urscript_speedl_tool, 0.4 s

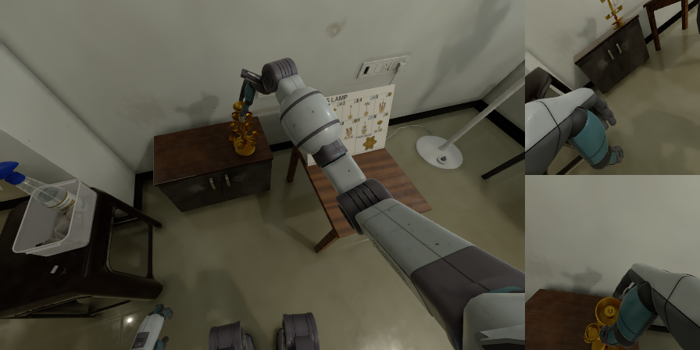R -82 535 668, -45 89 -5, -11 0 99, 41, tips 21 16 153, 21 100 155, 9 56 78. L -340 878 -87, 0 100 -1, 12 -1 -99, 45, tips 21 -25 153, 30 -91 154, 6 -91 154. Base. Head -7 58. Camera 1215, 0 85 53, 100 0 0

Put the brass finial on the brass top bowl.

speedl(in_tool([0.000, 0.000, 0.000, 0.00, 0.00, 0.00]), a=5) # right
rq_move(144) # right
set_thumb([-0.001, -0.009, 0.000]) # right
set_index([0.000, 0.008, 0.000]) # right
set_middle([0.000, -0.002, 0.027]) # right
speedl(in_tool([0.000, 0.000, 0.000, 0.00, 0.00, 0.00]), a=5) # left
rq_move(157) # left
set_thumb([0.000, 0.000, 0.000]) # left
set_index([0.000, 0.000, 0.000]) # left
set_middle([0.000, 0.000, 0.000]) # left
set_base([0.000, 0.000, 0.000])
set_head([0.00, 0.00])
